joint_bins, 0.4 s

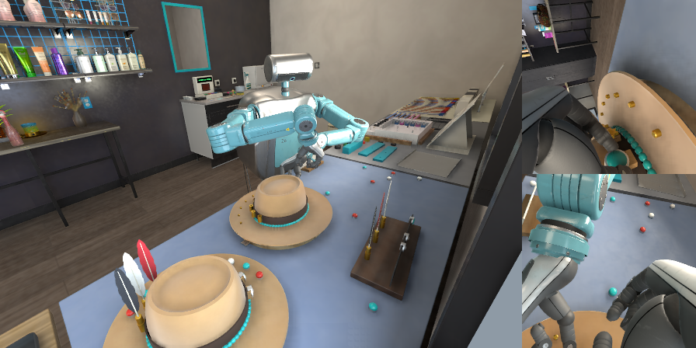R joints 105 51 -79 97 115 -90 -14, 465 -213 948, -40 -19 -90, 28 91 -31, 8, tips 18 31 107, 18 63 108, 7 43 74. L joints 87 -1 -88 95 65 -35 -58, 422 -248 871, 56 -57 -60, 74 67 4, 10, tips 16 -29 124, 15 -63 125, 7 -45 62. Torso joints 185. Base. Camera 1031 -793 1320, -74 51 -44, 59 81 -6

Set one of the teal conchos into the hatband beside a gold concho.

128 128 128 128 128 128 128 21 128 128 128 128 128 128 128 128 128 121 132 128 124 145 142 114 0 128 128 128 128 128 128 128 128 128 128 128 128 128
